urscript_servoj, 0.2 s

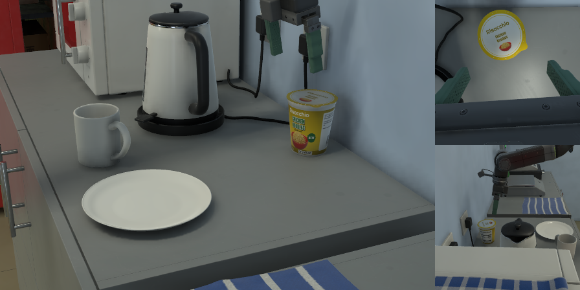R joints -11 50 51 -1 67 7, 749 64 1041, 20 2 -98, 8 -100 -1, 110. Torso joints 480. Camera 189 -898 1345, 36 84 -39, 92 -40 0
servoj([-0.1931, 0.8691, 0.8892, -0.0188, 1.1775, 0.1161])
rq_move(0)
set_torso([0.480])

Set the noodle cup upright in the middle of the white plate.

servoj([-0.2019, 0.9341, 0.8608, -0.0243, 1.0977, 0.1101])
